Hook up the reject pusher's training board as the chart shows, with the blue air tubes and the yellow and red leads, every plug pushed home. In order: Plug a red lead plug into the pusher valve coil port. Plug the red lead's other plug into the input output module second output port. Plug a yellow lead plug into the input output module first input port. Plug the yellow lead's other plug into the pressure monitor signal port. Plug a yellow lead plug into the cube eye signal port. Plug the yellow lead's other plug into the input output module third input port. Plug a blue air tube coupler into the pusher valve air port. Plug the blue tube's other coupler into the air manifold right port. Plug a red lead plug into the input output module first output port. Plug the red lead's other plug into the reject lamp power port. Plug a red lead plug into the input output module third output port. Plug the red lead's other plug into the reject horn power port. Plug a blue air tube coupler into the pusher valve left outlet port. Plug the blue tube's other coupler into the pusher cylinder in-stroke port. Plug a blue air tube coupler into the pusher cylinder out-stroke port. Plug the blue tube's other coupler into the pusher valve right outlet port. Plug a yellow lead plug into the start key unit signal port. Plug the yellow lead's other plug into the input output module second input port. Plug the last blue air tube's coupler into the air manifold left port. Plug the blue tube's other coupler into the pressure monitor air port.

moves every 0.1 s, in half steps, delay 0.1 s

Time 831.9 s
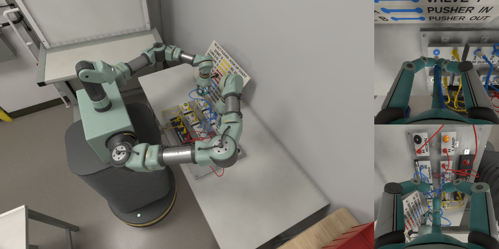C555 R544699395500600500401500514029t500477632i519511632m481511632e528650327 L527738477500600500581500442007t500510644i509494644m487496645e460677500

hold
hold
L498506500498500502500
L500514500497500505500
L502522502495500507500
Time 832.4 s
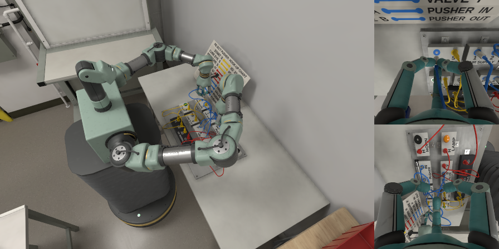C555 R544699395500600500401500514029t500477632i519511632m481511632e528650327 L527738477500600500581500442007t500510644i509494644m487496645e460677500

L502524502495500507500
L502522500
L498518498
L496512499
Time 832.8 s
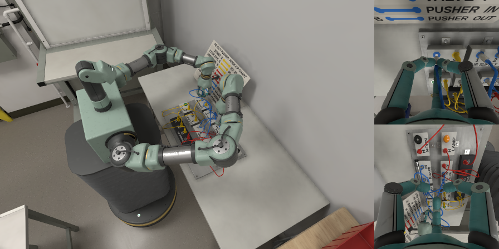C555 R544699395500600500401500514029t500477632i519511632m481511632e528650327 L528742478496600497581502442007t500510644i509494644m487496645e462680498

L494510499
L494508499
L496506499
L498506500
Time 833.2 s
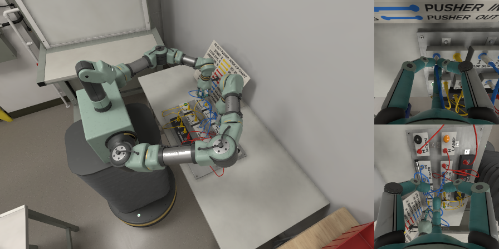C555 R544699395500600500401500514029t500477632i519511632m481511632e528650327 L528745477496600497581502441007t500510644i509494644m487496645e462681498

L498508500
hold
hold
hold
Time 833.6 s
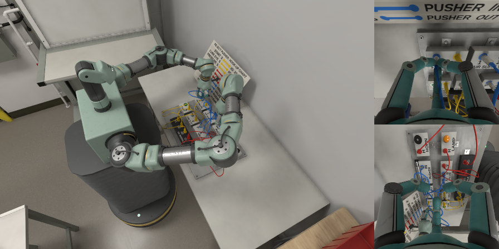C555 R544699395500600500401500514029t500477632i519511632m481511632e528650327 L528745477496600497581502442007t500510644i509494644m487496645e462681498

L498510500
L498514500
L498518500
L496520501
L496524501
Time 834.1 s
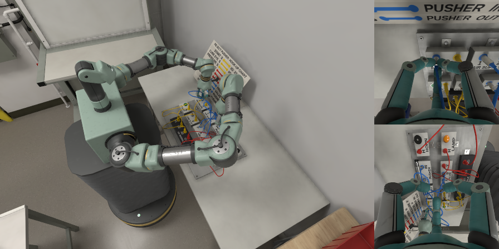C555 R544699395500600500401500514029t500477632i519511632m481511632e528650327 L528746477496600497581502442007t500509644i509494644m487496645e462682498

L496526501
R500498502 L496524501
hold
hold
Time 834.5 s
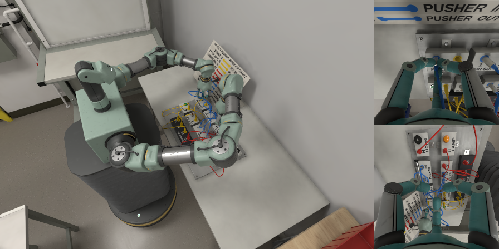C555 R544699395500600500401500514029t500477632i519511632m481511632e528650327 L528747477496600497581501442006t500509644i509494644m487496644e462683498

L496508501
L496500501500500502500t500479486
L496498501t500486492i480512485m524510485
Lt500501499i496503496m508501496
Lt500512503i509496502m495494502
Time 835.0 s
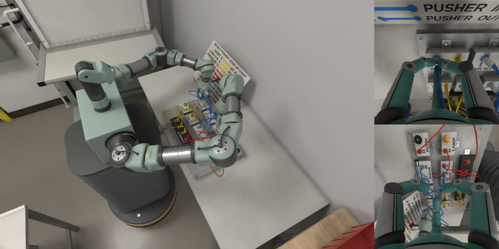C555 R544699395500600500401500514029t500477632i519511632m481511632e528650328 L528747477495600497581502442007t500510644i509494644m487496645e462682498

Lt500513503i511495503m494492502
Lt500511503i511494503m493492502
Lt500504501i505497501m496496501
Lm499499500
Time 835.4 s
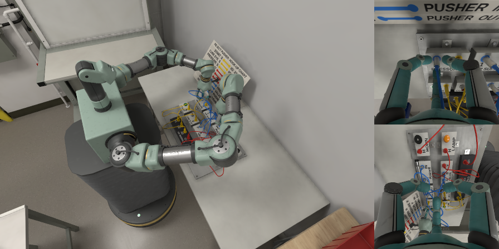C555 R544699396500600500401500514029t500477632i519511632m481511632e528650327 L528747478495600497581502442027t500522647i518489647m482489646e462682498

Lt500499500m500501500
L496494499
L498492498
L498480498
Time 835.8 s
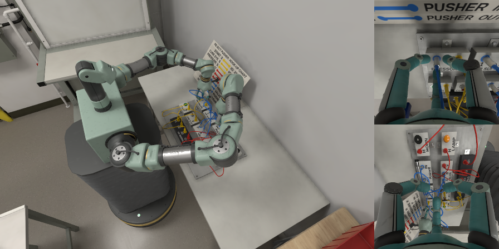C555 R544699396500600500401500514029t500477632i519511632m481511632e528650327 L528747478495600497581502442030t500523647i520488647m480489647e462682498

L498468498
L498446498503500495500
L496424499505500491500
L496398499505500491500
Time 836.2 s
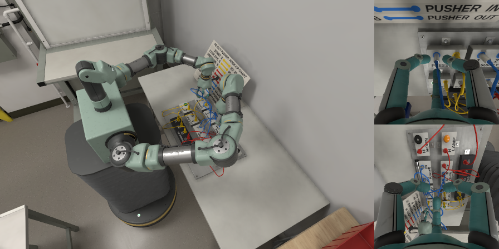C555 R544699396500600500401500514029t500477632i519511632m481511632e528650327 L528741478496600498581502442030t500522647i520488647m480489647e462680498

L496378499
L498370498502500498500
L498376498
L498398498
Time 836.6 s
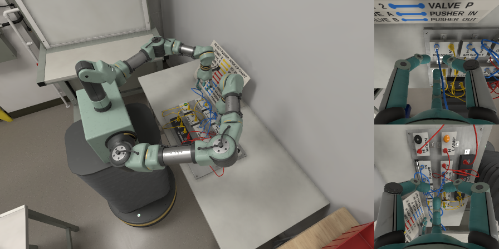C555 R544699396500600500401500514029t500477632i519511632m481511632e528650327 L528722478500600500581500442030t500522647i520488647m480489647e460668500

L498420498
L498450498
L498472500
hold
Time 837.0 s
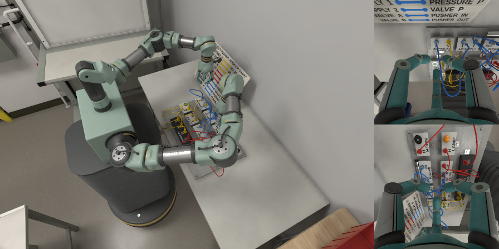C555 R544699395500600500401500514029t500477632i519511632m481511632e528650327 L528710477500600500581500442030t500522647i520488647m480489647e460659498

L496494499
hold
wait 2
L498484500e507502493
R498496498 L498466500
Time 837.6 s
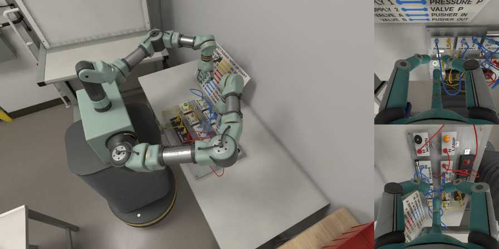C555 R544699396500600500401500514029t500477632i519511632m481511632e528650327 L528709477500600500581500442030t500522647i520488647m480489647e460658497

R498490498 L498442500
R494476499500498500500 L494428499
R475448496498484498500 L481442495499498496500
R454424494497466496500 L464468492497496492500
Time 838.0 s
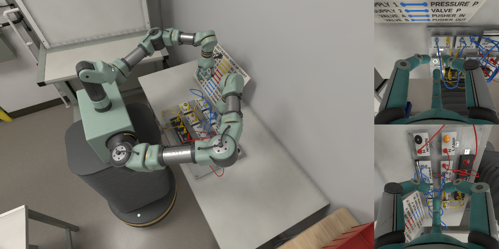C555 R544698395500600500401500514029t500477632i519511632m481511632e528650327 L528702478500600500581500442030t500522647i520488647m480489647e460654496

R430428492495446495500 L444494491494494491500
R412450493493432495500 L430502492492492489500
R403480490491424495500e492478499 L423506491492492487500
R403500488489420498500 L423508487492490487500
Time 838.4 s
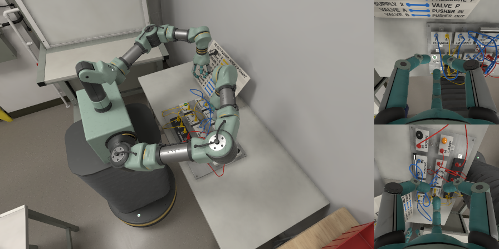C555 R535688394503600498401503489029t500477632i519511632m481511632e525641327 L521698476505600498583495444030t500522647i520488647m480489647e453654502

R405516488489420498500 L425508486492490487500
R405526488488422500500 L424506484492490489500
R405532488488422500500 L425506486492492489500
R405536488488424500500 L425506486490492490500
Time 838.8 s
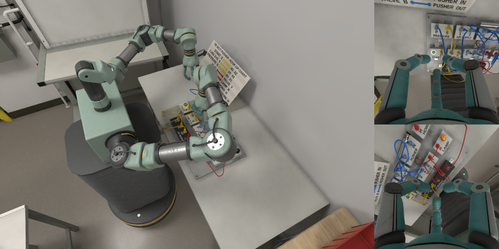C555 R519689393507600494416502446029t500477632i519511632m481511632e524639327 L508700474512599494585486449030t500522647i520488647m480489647e442659512

R407540488488426500500 L425506488490492488500
R409540487488428502500 L429506488490492490500
R419540487488434502500 L435504489492492491500e449534525
R431534489488444502500 L445504489493494493500
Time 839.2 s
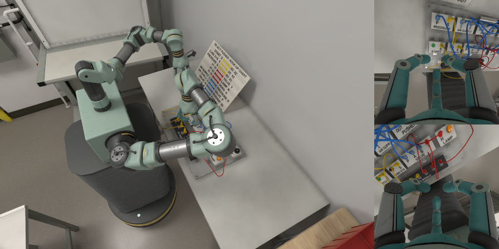C555 R504696391510599491447498415029t500477632i519511632m481511632e524640332 L496701472520597489586478454030t500522647i520488647m480489647e430664518

R446528491492456501500 L458502491495496493500
R460520493494468501500 L470502493497496494500
R475512494496482503500 L481500495
R487506496 L489498494
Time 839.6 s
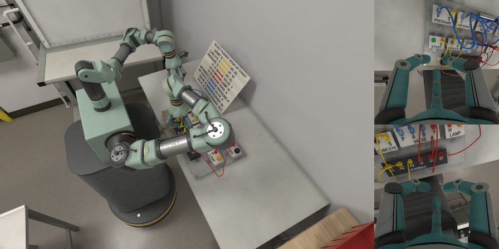C555 R494701390513598488473492404029t500477632i519511632m481511632e525641338 L489702471525596487586472458030t500522647i520488647m480489647e423668521

hold
R497500496500498500500
hold
hold
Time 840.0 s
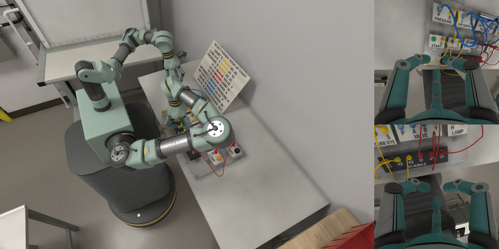C555 R493702389512598488477491403029t500477632i519511632m481511632e525641339 L488702471525596487586472458030t500522647i520488647m480489647e423669522

hold
hold
hold
hold
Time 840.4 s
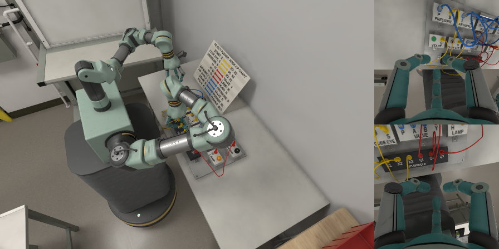C555 R493702389513598488477491403029t500477632i519511632m481511632e525641339 L488702471525596487586472458030t500522647i520488647m480489647e423669522

R499498496 L499498496
hold
hold
hold
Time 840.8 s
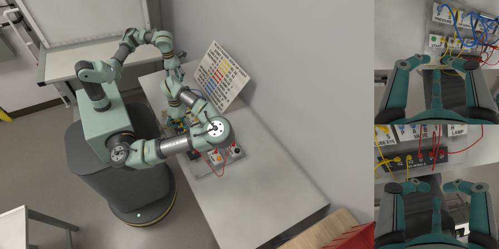C555 R493702389513598488477491403029t500477632i519511632m481511632e525641339 L488702471525596487586472458030t500522647i520488647m480489647e423669522

done
